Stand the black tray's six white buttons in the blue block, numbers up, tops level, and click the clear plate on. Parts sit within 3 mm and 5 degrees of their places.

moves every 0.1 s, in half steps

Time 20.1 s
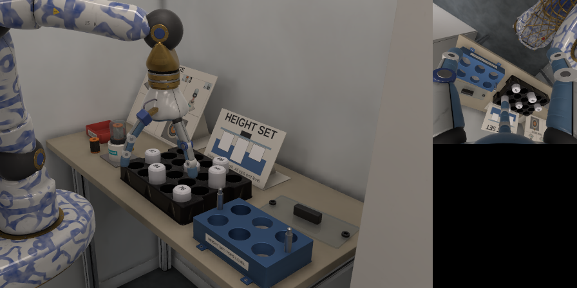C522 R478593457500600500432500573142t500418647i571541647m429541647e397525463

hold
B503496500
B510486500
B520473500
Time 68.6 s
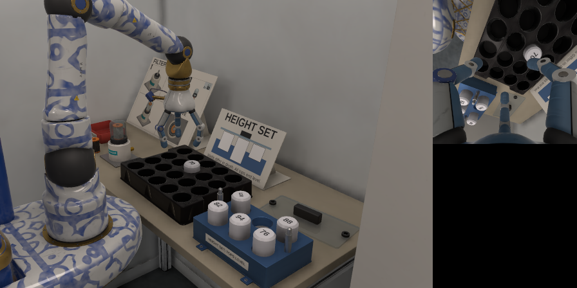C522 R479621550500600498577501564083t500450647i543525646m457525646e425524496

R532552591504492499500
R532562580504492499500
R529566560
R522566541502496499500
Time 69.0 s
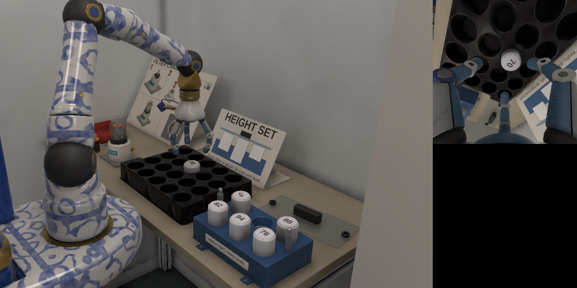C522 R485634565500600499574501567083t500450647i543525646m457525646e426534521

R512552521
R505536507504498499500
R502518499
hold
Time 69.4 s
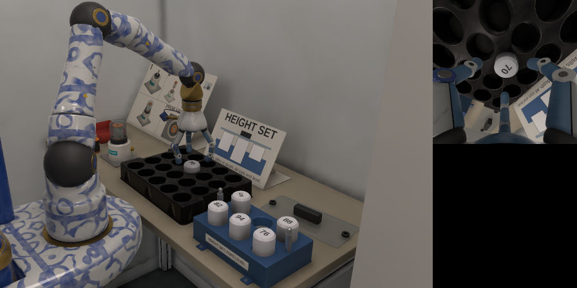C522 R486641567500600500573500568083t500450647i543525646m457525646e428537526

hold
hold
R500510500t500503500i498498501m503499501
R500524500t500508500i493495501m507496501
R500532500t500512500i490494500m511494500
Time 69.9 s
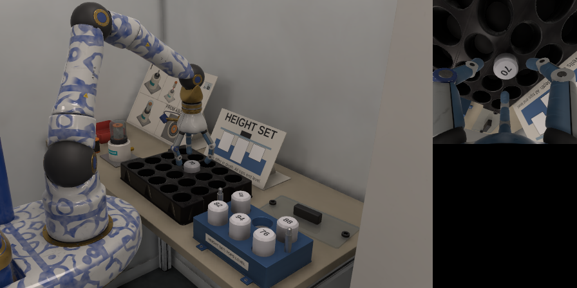C522 R486643567500600500573500568078t500453647i541523647m459523647e428538527

R500534500t500512500i490494500m510494500
R500526500t500512500i489494500m511494500
R500514500t500505500i496498500m504498500
R500506500t500505498i494497498m506496498
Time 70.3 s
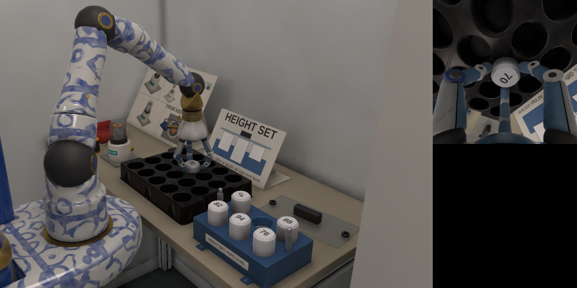C522 R486648567500600500573500568050t500467647i529517647m471517647e429540530

Rt500503500i498499500m502499500
Rt500502500i499500500
Rt500505499i494496499m505497499
R500498500t500510496i487492495m512493495
R500486500t500513495i483490493m516491493
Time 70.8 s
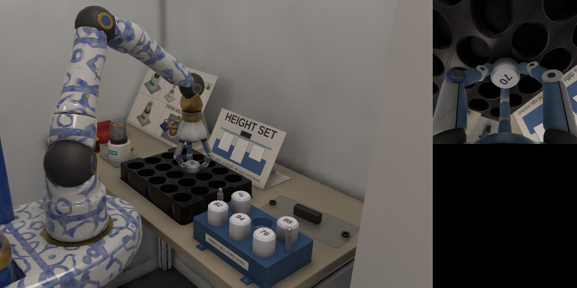C522 R486649567500600500573500568045t500470646i527516646m474515646e429540530

R500468500t500512496
R500446500m514492494e487484481
R502430499
R502430495500496500500
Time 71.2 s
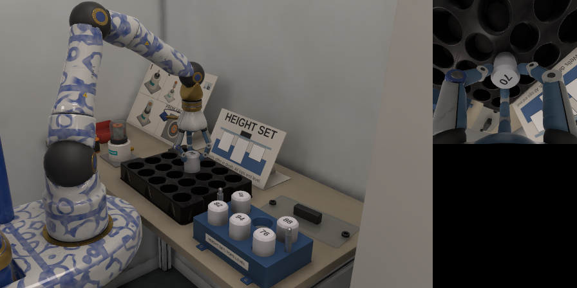C522 R486639567500600500573500568044t500470646i527516646m475515646e427537526

R510434486500494500500
R523442466498488501500
R537450446498482501500
R549458431498476501500
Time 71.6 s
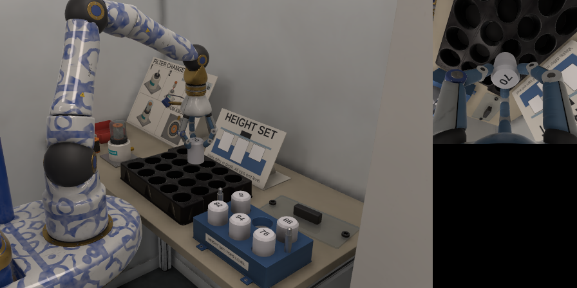C522 R489627562500600500568500573044t500470646i527516646m475514646e428532517

R556466421500472500500
R558474416500470500500
R560478416498470501500e524494474
R562482415498468501500e523498483
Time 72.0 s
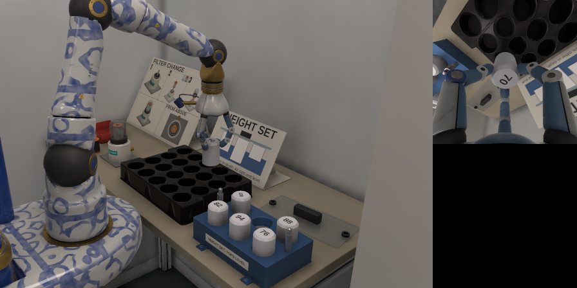C522 R502620543500600500550500587044t500470646i527516646m475514646e434529509

R561486417500466500500i485489494m514493495
R562488415499466498500
R562490413499466498500
R560494414497466499500
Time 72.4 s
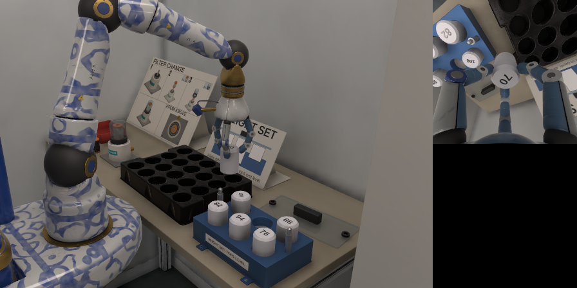C522 R515618525500600501527499596044t500470646i527515646m475515646e440528505

R559500412498466501500
R558506408499468498500
R554512410499470498500e541512495
R546520410499472498500e544514498
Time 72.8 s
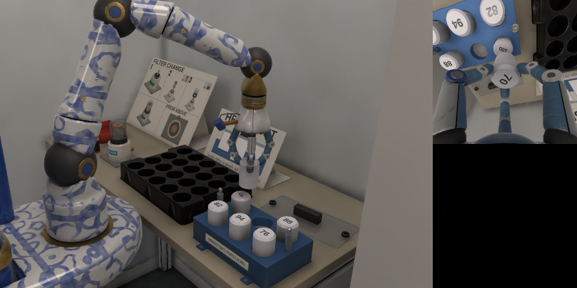C522 R526619506500600500504500600044t500470646i527515646m475515646e449530503

R540532413499474498500
R530546425499480498500
R518550444500486500500
R507546472
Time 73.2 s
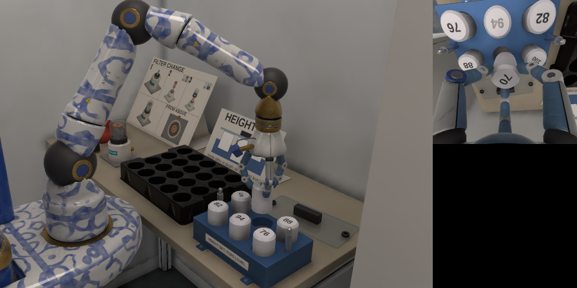C522 R533627490499600501488499599044t500470646i527515646m475515646e459534502

R502534489
R499518496
hold
hold
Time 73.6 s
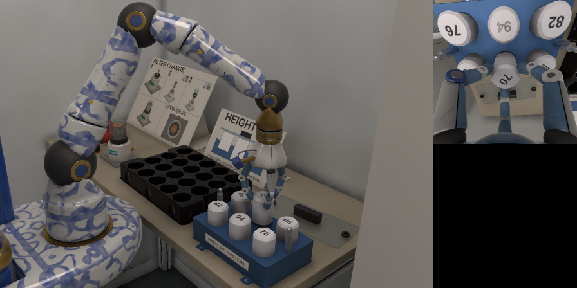C522 R533632489500600500488499599044t500470646i527515646m475515646e461535502

hold
R501506504497500499500
R502514506
R502518506
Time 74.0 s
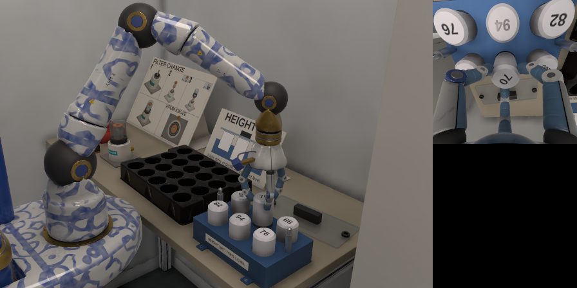C522 R533634489500600499488501599044t500470646i527515646m475515646e461535503

R501518502
R501524502m512493496
R501528502
R500526500
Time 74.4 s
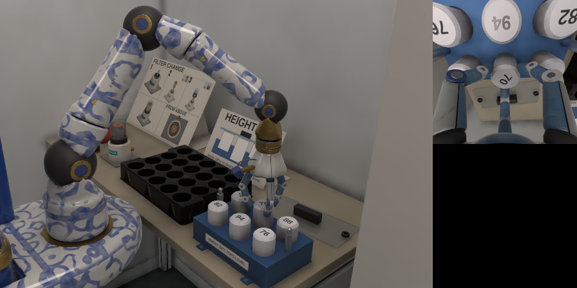C522 R533639490500600499488501599044t500470646i527515646m475515646e463537504

R499518498
R499508498
R500502500
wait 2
Rt500506498i492495497m507497498
R500498500t500501500i499500500m501500500
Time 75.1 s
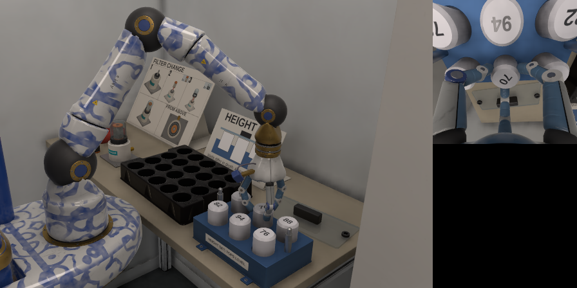C522 R533641490500600499488501599044t500470646i527516646m475515646e464538504

R500496500t500499500i501500500m499500500
R500492500t500498500i501501500m499501500
R500480500t500498500i501501500m498501500
R500468500t500498500i502501500m498501500
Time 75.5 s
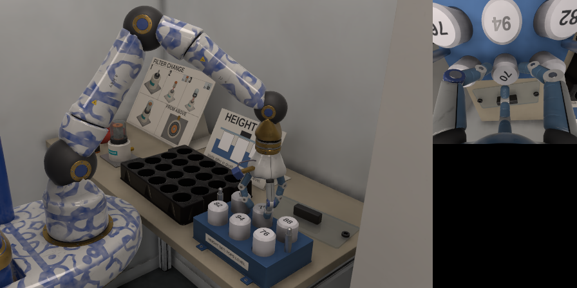C522 R533638490500600499488501599049t500467646i529517646m473516646e463537504

R501458502498502501500t500493500i507504500m492504500
R507452506498508501500t500493500i506503500e485494506
R524450519498516501500t500494500m494503500
R540458534498524501500m497502500
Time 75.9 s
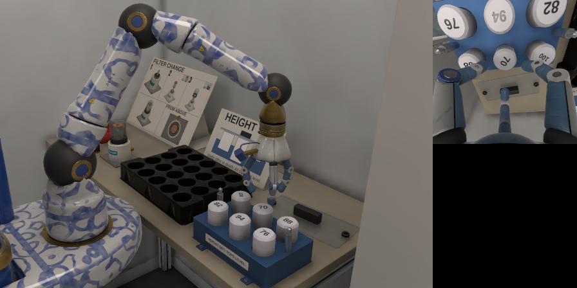C522 R536628492500600498496502600064t500460646i535520646m466520646e461536505

R552476542498530501500
R558496547500534500500
R557512543500534500500
R551522541500534500500
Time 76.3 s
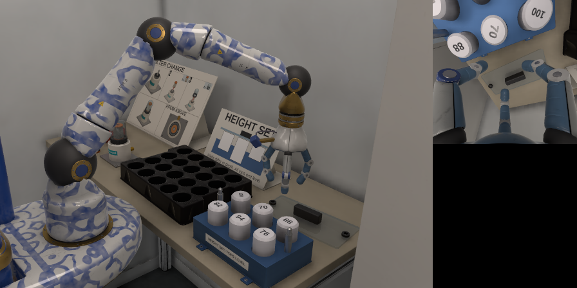C522 R548628501499600497520503598065t500459646i535520646m465520646e469544511

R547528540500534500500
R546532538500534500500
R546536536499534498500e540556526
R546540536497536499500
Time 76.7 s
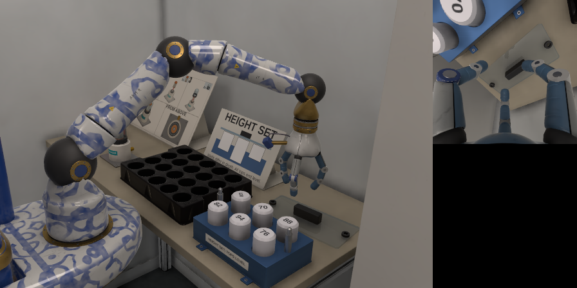C522 R558635509497600496543504590065t500459646i535520646m465520646e478555516

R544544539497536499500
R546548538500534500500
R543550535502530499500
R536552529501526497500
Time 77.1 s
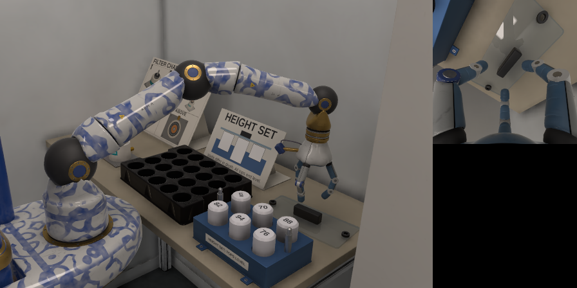C522 R567645517496600496563506577065t500459646i535520646m465520646e488569518

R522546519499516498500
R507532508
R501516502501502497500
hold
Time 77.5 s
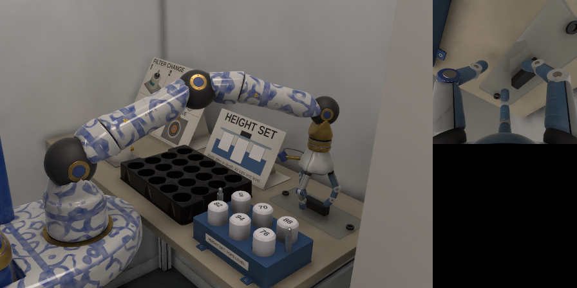C522 R569651519497600496568505573065t500459646i535520646m465520646e491575518

hold
hold
R508492510501502497500
R515486522504506494500
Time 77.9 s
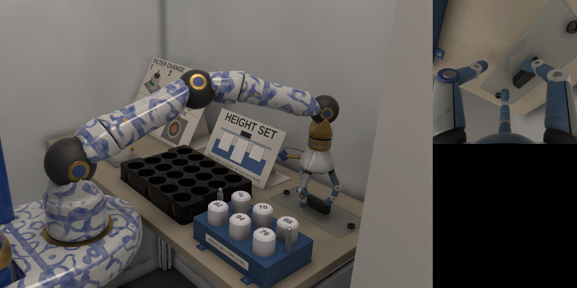C522 R570650520498600497568504573065t500459646i535520646m465520646e490575518

R524478536506512487500
R530476546508516480500
R531486548508516480500
R527500539507512485500
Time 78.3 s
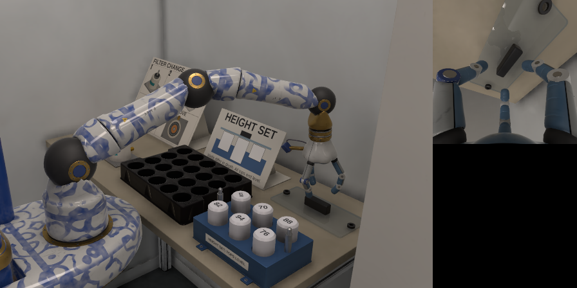C522 R576646529510600501575492565065t500459646i535520646m465520646e489575520

R518512521505506492500
R507518508
R501514502
R500504500
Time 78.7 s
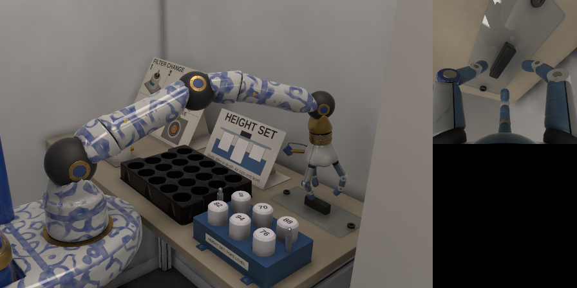C522 R578649531512599502576489564065t500459646i535520646m465520646e490576520

hold
hold
R499516498t500502500i498499500m502499500
R497532499t500508500i493496500m507496500e498514511
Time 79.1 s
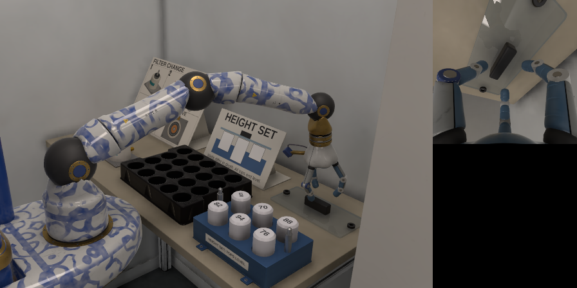C522 R578651531512599503576489564063t500460646i535520646m466520646e490577520

R497542499t500512500i490494500m510494500
R500544500t500512500i490494500m510494500
R500534500t500512500i490494500m510494500
R500522500t500512500i490494500m510494500
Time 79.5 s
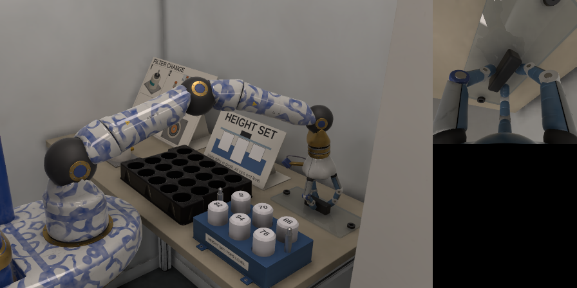C522 R578659531512599503576489564035t500476647i523513647m478513647e490580522

Rt500510500i490494500m510494500
Rt500503498i495497497m505497497
R500504500t500512493i485491490m515490490
Rt500521488i475485482m524485482
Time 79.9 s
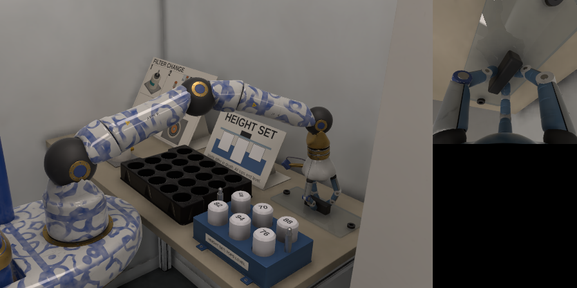C522 R578660531512599502576489564024t500479646i515512644m484512645e490581522

Rt500522488i475484483m524484483
Rt500523489m522484485
Rt500522489i483484487m518484487
hold
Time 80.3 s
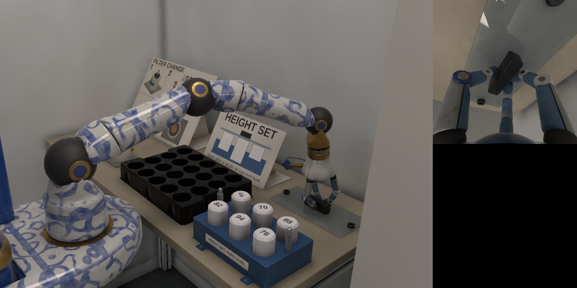C522 R577660531512599502576489564017t500479645i509512642m492512642e490581522

R500496500
R500484500
R500468500
R500446500
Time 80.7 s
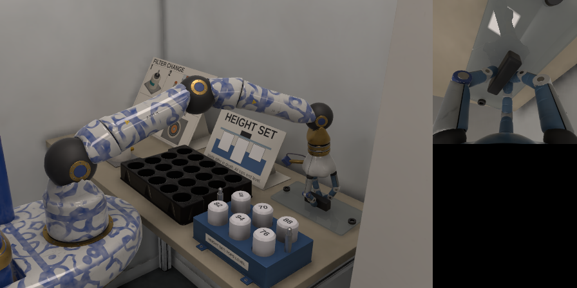C522 R577656531512599502576489564015t500478646i507510641m493510641e490579522

R500428500
R497418497
R493422492t500524487i486485488m513485488
R476426477
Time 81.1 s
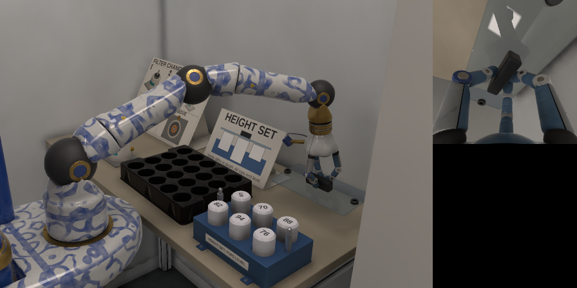C522 R576640530513599503576489564015t500478646i507510641m493510641e488572520

R457434458e455434506
R441442445e442424505
R432454438
R427464429
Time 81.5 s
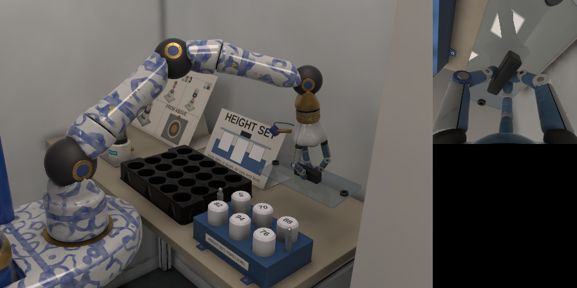C522 R564629518513599503576488564015t500478646i507510641m493510641e477557520

R426472427
R423478426497498503500
R423480426e444444476
R424484428e445448473
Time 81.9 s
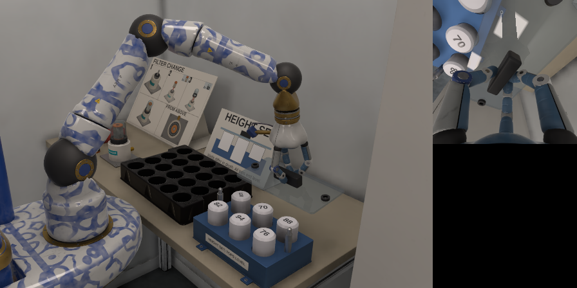C522 R548625503513599503576489564015t500478646i507510641m493510641e464543515

R424488428e445452467
R424492428499498503500i487485489m512485489e447456460
R425494430e450460457
R438498442
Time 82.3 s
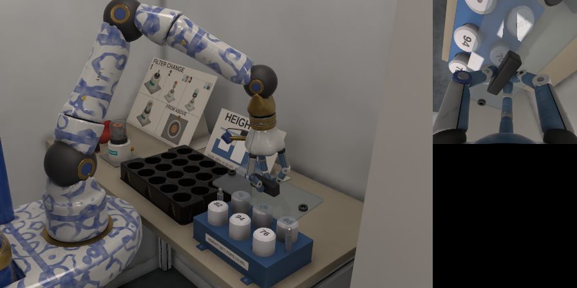C522 R533624489512599503575489565015t500478646i507510641m493510641e452533507

R452504456
R471512473
R484514487
R494510496
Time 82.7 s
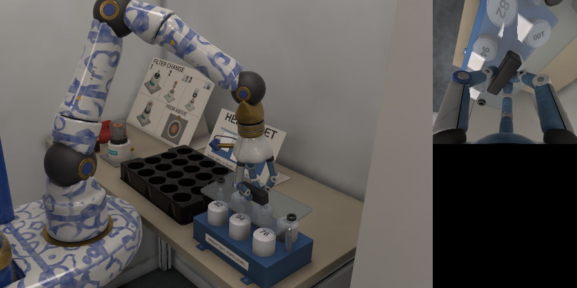C522 R527626484512599503575489565015t500478646i507510641m493510641e448530502

hold
hold
hold
R503502501496500506500
R503508501492502512500
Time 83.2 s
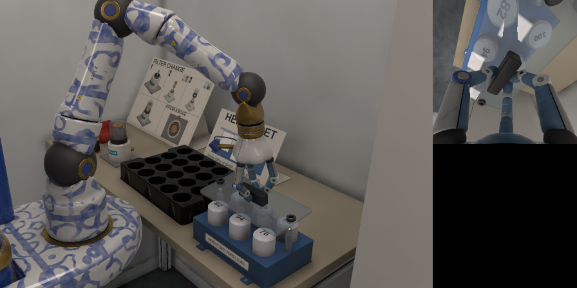C522 R527627484510599502575491565015t500478646i507510641m493510641e449530503

R503510501488502515500t500525487i488484489m512484490
R502510499490502514500
R502510499495500508500
R501512502
